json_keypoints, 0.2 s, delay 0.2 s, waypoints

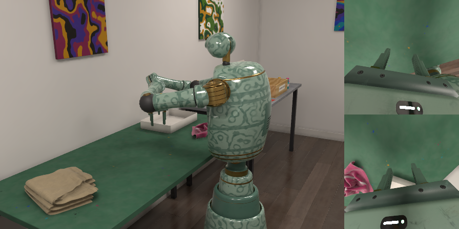R 558 -172 184, 1 1 -100, 90 44 1, 50. L 448 15 183, -1 2 -100, -77 -64 -1, 60. Base. Camera -332 1742 764, 36 -89 -27, -93 -37 -3
{"right": {"points": [556.5, -173.5, 304.5, 526.3, -187.9, 184.0, 589.0, -156.9, 184.9]}, "left": {"points": [448.6, 12.4, 303.5, 417.1, -10.9, 183.3, 478.2, 40.4, 183.7]}, "base": [0.0, 0.0, 0.000]}

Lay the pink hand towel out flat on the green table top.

{"right": {"points": [556.7, -173.4, 304.5, 526.5, -187.8, 184.1, 589.3, -156.8, 185.0]}, "left": {"points": [448.4, 12.0, 303.7, 416.9, -11.4, 183.5, 478.1, 39.9, 183.9]}, "base": [-37.3, -76.8, -0.068]}
